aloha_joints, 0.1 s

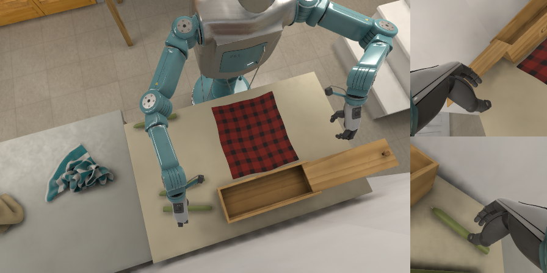R joints 92 40 -61 51 56 -66 22, 730 -419 902, 0 0 -100, 97 -24 0, 33, tips 15 23 124, 21 70 126, 4 71 125. L joints 101 51 -72 107 63 -84 53, 590 236 975, 0 0 -100, -100 1 0, 49, tips 15 -15 124, 21 -79 125, 4 -79 125. Torso joints 197. Base. Camera 712 -326 1812, -26 7 -96, 27 96 0
[1.762, 0.894, -1.263, 1.870, 1.106, -1.460, 0.931, 0.51, 0.015, -0.015, 0.124, 0.021, -0.079, 0.125, 0.004, -0.079, 0.125, 1.598, 0.693, -1.063, 0.883, 0.971, -1.148, 0.390, 0.34, 0.015, 0.023, 0.124, 0.021, 0.070, 0.126, 0.004, 0.071, 0.125, 0.197, 0.000, 0.000, 0.000]

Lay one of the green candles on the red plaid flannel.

[1.761, 0.894, -1.263, 1.869, 1.106, -1.460, 0.931, 0.51, 0.015, -0.015, 0.124, 0.021, -0.079, 0.125, 0.004, -0.079, 0.126, 1.591, 0.695, -1.063, 0.890, 0.968, -1.144, 0.396, 0.34, 0.015, 0.023, 0.124, 0.021, 0.071, 0.126, 0.004, 0.071, 0.125, 0.197, 0.000, 0.000, 0.000]
